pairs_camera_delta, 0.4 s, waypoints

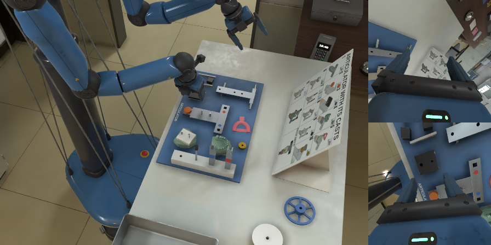R 33 -109 1475, 16 38 91, 91 30 -28, 67. L 257 -316 1457, 58 57 57, 81 -44 -38, 94. Base. Camera 1157, -2 -62 -78

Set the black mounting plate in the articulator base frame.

R: position x=+18 y=-34 z=+27 rotation rx=-4.9 ry=-6.4 rz=-3.7 grip=+5 | L: position x=+1 y=+0 z=+1 rotation rx=+0.0 ry=+0.0 rz=+0.0 | base forward=+0 left=+0 turn_left=+0.0
